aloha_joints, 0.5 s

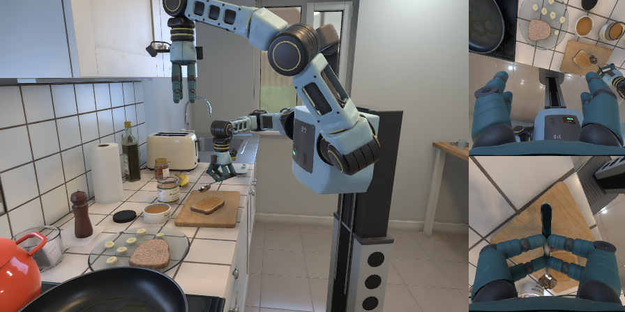R joints 65 76 -69 133 -97 90 102, 362 -257 76, 3 2 -100, -69 72 -1, 1, tips 19 -9 108, 19 8 108, -19 7 108, -19 -8 108. L joints 151 2 -136 50 -22 108 -58, 471 87 444, 0 0 -100, 0 -100 0, 112, tips 19 66 131, 19 -66 131, -19 -66 131, -19 66 131. Torso joints 746. Base. Camera 428 892 489, -10 -96 -25, -99 11 0
[2.628, 0.041, -2.382, 0.876, -0.392, 1.877, -1.016, 1.00, 0.019, 0.066, 0.131, 0.019, -0.066, 0.131, -0.019, -0.066, 0.131, -0.019, 0.066, 0.131, 1.137, 1.322, -1.198, 2.318, -1.697, 1.576, 1.784, 0.01, 0.019, -0.009, 0.108, 0.019, 0.008, 0.108, -0.019, 0.007, 0.108, -0.019, -0.008, 0.108, 0.746, 0.000, 0.000, 0.000]

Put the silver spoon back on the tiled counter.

[2.624, 0.040, -2.383, 0.872, -0.393, 1.878, -1.018, 1.00, 0.019, 0.066, 0.131, 0.019, -0.066, 0.131, -0.019, -0.066, 0.131, -0.019, 0.066, 0.131, 1.057, 1.792, -1.216, 2.358, -1.648, 1.285, 1.985, 0.00, 0.019, -0.006, 0.107, 0.019, 0.004, 0.104, -0.019, 0.003, 0.105, -0.019, -0.003, 0.105, 0.746, 0.000, 0.000, 0.000]
